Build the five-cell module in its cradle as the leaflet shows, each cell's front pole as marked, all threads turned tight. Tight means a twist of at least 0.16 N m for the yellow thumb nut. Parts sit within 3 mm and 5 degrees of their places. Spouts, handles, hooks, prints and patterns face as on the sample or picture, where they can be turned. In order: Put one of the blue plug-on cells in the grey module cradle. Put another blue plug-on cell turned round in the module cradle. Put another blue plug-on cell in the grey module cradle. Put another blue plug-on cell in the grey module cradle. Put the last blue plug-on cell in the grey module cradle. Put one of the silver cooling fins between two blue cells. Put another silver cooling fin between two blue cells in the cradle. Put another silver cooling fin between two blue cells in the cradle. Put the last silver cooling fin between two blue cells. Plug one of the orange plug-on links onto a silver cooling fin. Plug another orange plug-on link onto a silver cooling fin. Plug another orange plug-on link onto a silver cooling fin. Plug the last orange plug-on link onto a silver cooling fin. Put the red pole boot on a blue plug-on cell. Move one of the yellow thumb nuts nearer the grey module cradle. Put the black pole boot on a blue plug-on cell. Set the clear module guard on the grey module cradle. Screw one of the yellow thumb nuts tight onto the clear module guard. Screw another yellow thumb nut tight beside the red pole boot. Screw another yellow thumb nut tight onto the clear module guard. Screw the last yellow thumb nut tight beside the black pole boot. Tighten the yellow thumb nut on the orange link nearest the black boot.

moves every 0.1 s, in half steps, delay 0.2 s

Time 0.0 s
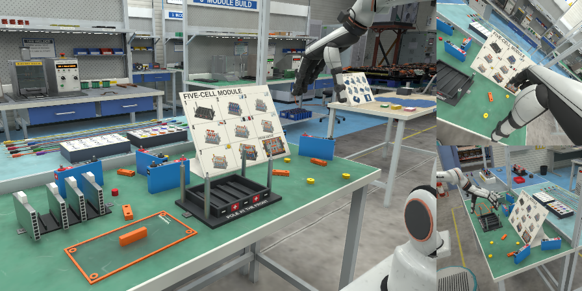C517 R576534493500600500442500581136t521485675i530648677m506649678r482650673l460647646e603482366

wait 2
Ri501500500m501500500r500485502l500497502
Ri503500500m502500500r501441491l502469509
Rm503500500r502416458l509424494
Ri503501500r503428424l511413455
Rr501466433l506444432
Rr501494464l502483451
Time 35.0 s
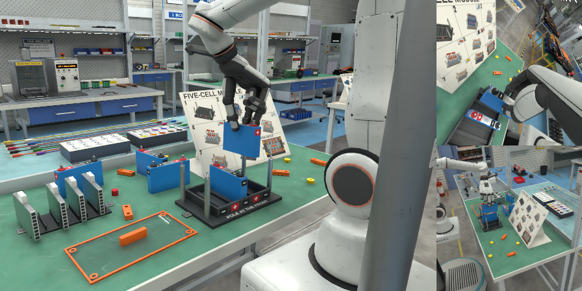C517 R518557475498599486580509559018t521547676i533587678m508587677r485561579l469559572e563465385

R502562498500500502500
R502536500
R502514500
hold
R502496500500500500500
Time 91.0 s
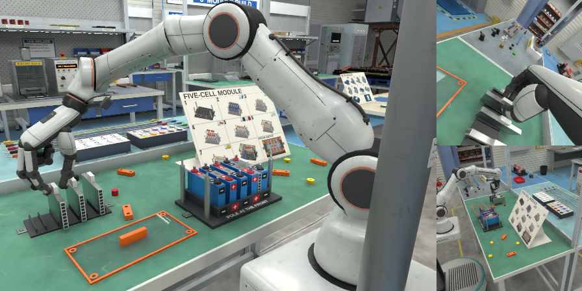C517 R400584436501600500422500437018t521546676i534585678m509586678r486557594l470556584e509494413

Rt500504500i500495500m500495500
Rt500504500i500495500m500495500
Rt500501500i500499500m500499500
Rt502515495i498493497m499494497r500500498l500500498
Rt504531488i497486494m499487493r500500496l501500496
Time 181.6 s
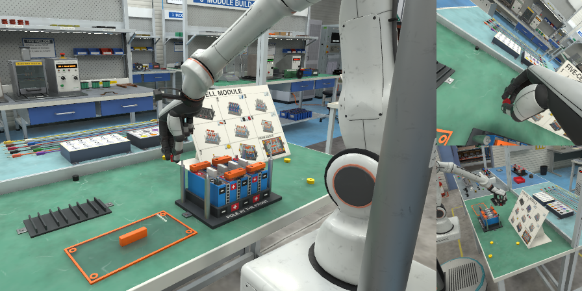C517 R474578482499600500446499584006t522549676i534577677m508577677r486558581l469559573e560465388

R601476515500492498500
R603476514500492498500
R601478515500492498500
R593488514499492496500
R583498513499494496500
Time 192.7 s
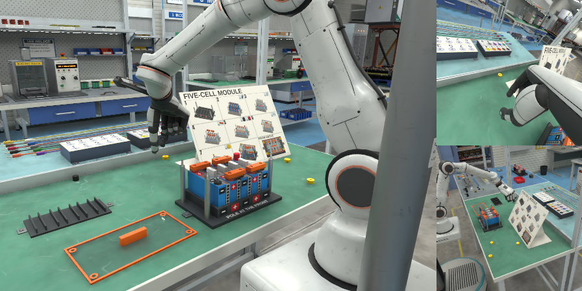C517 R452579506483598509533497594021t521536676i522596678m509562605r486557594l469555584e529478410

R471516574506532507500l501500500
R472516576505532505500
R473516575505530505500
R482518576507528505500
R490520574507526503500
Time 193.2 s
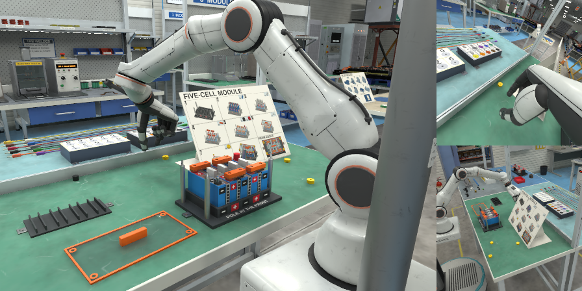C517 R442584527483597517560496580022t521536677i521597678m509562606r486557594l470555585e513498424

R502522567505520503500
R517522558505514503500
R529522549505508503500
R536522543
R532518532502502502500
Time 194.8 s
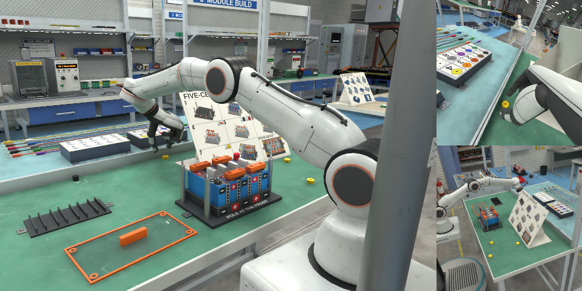C517 R449595552485596525576495565022t522536677i521597678m509562606r486557594l470555585e509518438

R507532503
R504526499
R502516500t500506499i500496500
R502512500t500507499
R502508500i500496500
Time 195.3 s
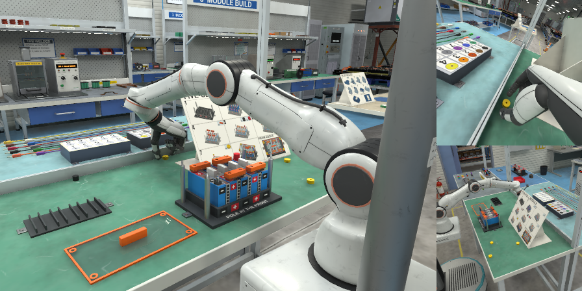C517 R451603553485596525576495565022t522536677i521597678m509562606r486557594l470555585e509520439

Rt500504500i500495500
hold
Rt499503500i500495500
Rt499504500i500495500
Rt499504500i500495500
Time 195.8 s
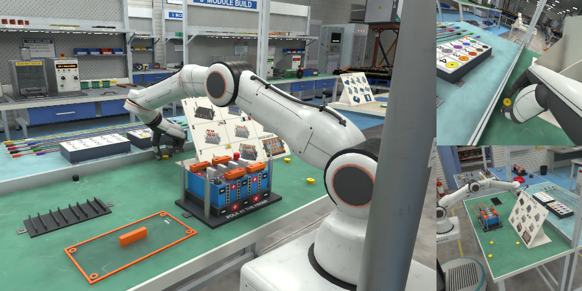C517 R451604553485596525576495565012t522542677i522591678m509562606r486557594l470555585e509521440

Rt499504500i500495500
Rt499501500i500498500
Rt500507498i501494498m500500498r500500498l500500498
Rt500513496i502489496m500499495r500500496l501500496
Rt500516495i502486495r500500496
R501498496m500500495r500500496l501501496
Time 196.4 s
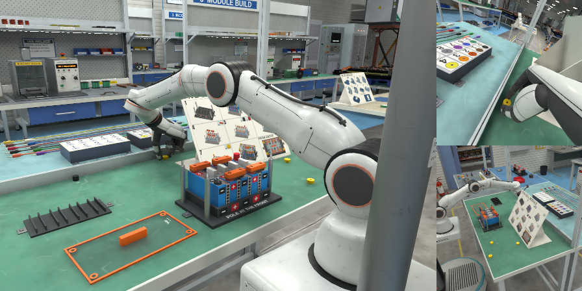C517 R451604553484596525576495565008t522544677i522586678m509562605r486557594l470555585e509521440

R496482493i502486496m500500495r500500496l501501496
R485470479t500513496i502487496r500500496
R466472456t500508498i501492498m500500496r500501496l500501497
R452484431t500505499i501494498m500500496r500501496l500501497
R451494415500496500500t500507499i501492498m500500496r500501496l500501497
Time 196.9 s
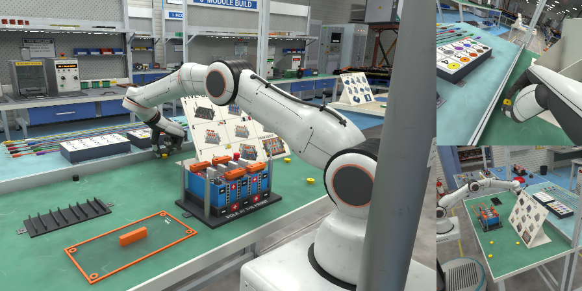C517 R448600550485596525576495565006t522546676i522585678m509562597r486557587l470556578e507518437

R460496409500490500500t501507498i501493498m500500496r499501496l500501497
R482496408500484500500m500501496
R500498408498478500500t501509498i501492498r499502498l500501498
R518498412498474500500t501511497i502490497m500502498l500501499
R525500410498472500500t501512497i502488497r500502499
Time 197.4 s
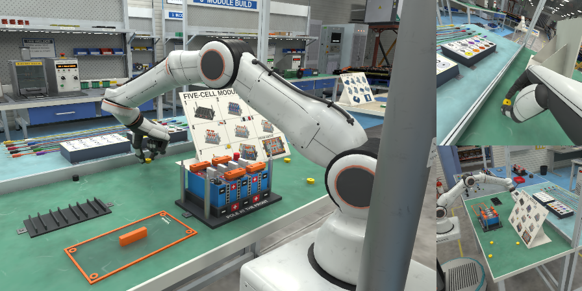C517 R438599529483595525571494570007t522545676i522585678m509562592r486558581l469558574e506507426

R531500409498470500500t501513497i502487496m500501499r500502499
R535502408498468498500t501514496i502485495
R533508425498474498500
R522518450498482498500r500501499
R511522475498490498500t501515496
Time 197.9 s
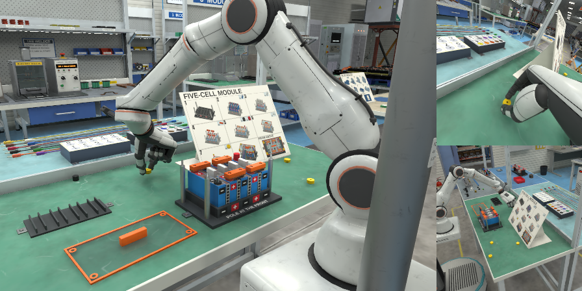C517 R444600504477595520549494587007t522546676i522585678m509564589r486561580l469559573e519485412

R506518490t501514496i502487496
R506510499t501507498i501494498
Rt500499500i500501500r500499500
hold
R502502500t500498500i500501500
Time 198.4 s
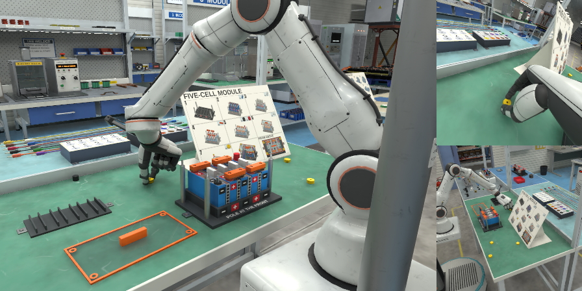C517 R447604497476595517541494591007t522546676i522585678m509564589r486561580l469559573e522482409

R502502500t500497500i500501500
Rt499496500i499503500
Rt499489500i499510499m500501504r500499502l500499502
Rt498486500i499511499m500498509r500498509l501497507
Rt499486501i500507500m500499506r500499507l501498505
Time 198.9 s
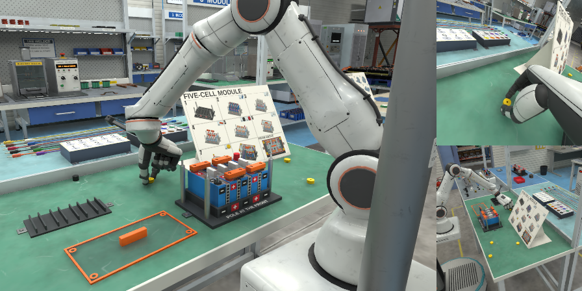C517 R447604497476596517541495591010t523545676i522588678m509564589r486560580l469559573e522482409

Rt498489501m499498509r500499504
Rt498492501m499499507r500500503l501498504
Rt498493501i500499500m499499507
Rl501498504
Rt498495501m500500503r499500503l500500502
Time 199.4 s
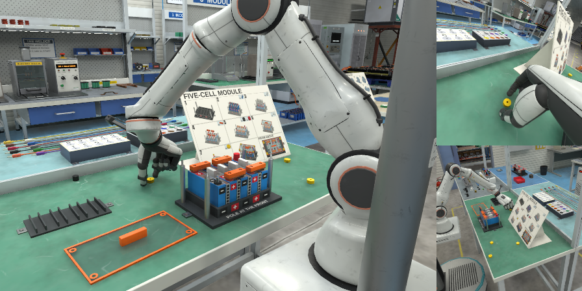C517 R447604497476596516541495591026t522533676i522599678m509562601r486558587l469556579e522482409

R502502500500500500500t498496501l500501502
Rt498497501r500500503
Rt499496501r500499502l501501502
R498494498t500504500i500497500
R489476498500502502500t500502500i500498500
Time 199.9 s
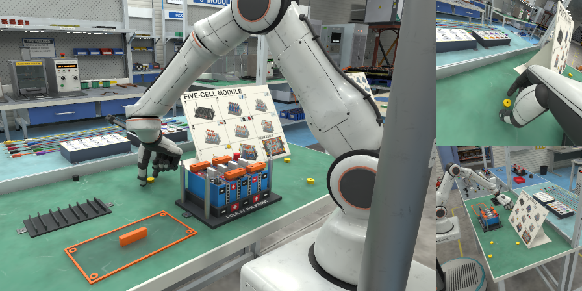C517 R447604497475596516541495591027t521532677i522598678m509561605r486558593l469555584e522482409

R463466500504506507500t501508499i500494499m500501498r500500499l500500498
R432470498505510511500t501512498i501489498m500500496r500500496l500500496
R409480497505514513500t500503500i499499500m500500501r500499500l501500500
R399480497507516515500t500502500i500498500m500500501r500500501l500500501
R397478498510516516500t499496501i499506501m500501503r500500503l500500502
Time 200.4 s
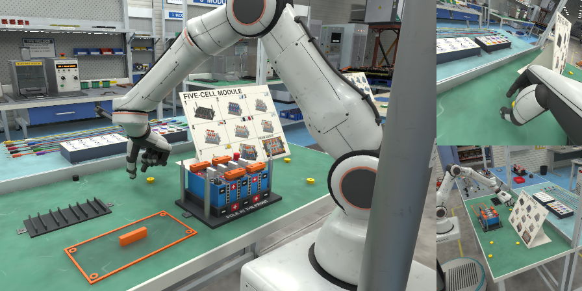C517 R435598497471594519546496589014t522541676i523590677m509561602r486557591l470556582e520484409

R399478497510516516500l500500501
R397478498510514516500
R399480497510514516500t500499500
R403484497510514516500
R412492499509514514500
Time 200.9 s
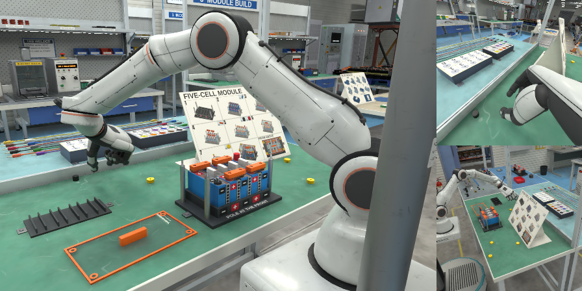C517 R406592497462587532560497580020t521538677i522596678m509562605r486557594l470555585e503498409

R434504500508510510500
R467518499506504507500
R492518500
R502508502
hold
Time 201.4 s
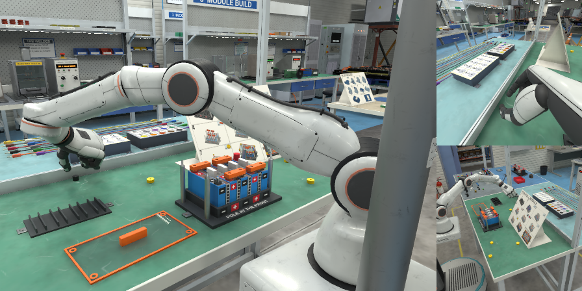C517 R388594496459582541568498573020t521538677i522596678m509562606r486557594l470555585e490519408

R502496502
hold
hold
hold
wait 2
R506494499
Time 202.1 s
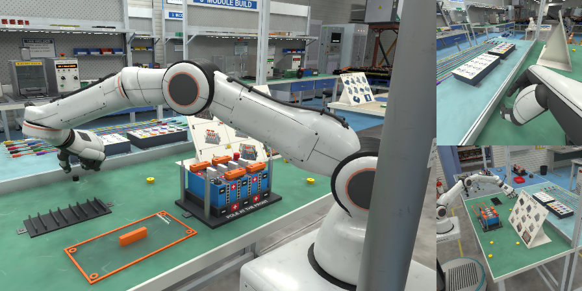C517 R388595497458581541567498574020t521538677i522596678m509562606r486557594l470555585e490519408

hold
hold
hold
hold
R492504510
R483512518
